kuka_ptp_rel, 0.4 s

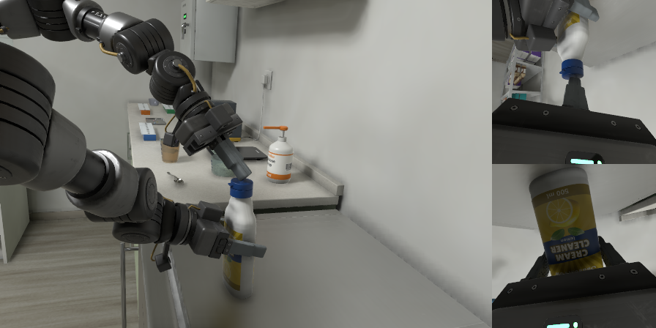R joints 86 6 -127 73 -9 -52 133, 771 -47 951, 93 11 -34, -12 99 0, 79. L joints 105 3 -119 65 -27 4 104, 750 -48 1082, 53 -49 -69, 80 56 22, 0. Torso joints 769. Camera 555 -634 1278, 31 91 -28, 95 -30 7

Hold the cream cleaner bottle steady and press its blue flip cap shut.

R: PTP_REL {A1 0.31, A2 0.25, A3 0.06, A4 1.05, A5 -0.11, A6 -0.78, A7 0.06}
R: GRIP(77.0)
L: PTP_REL {A1 3.52, A2 1.05, A3 0.00, A4 3.71, A5 -0.89, A6 -0.03, A7 2.37}
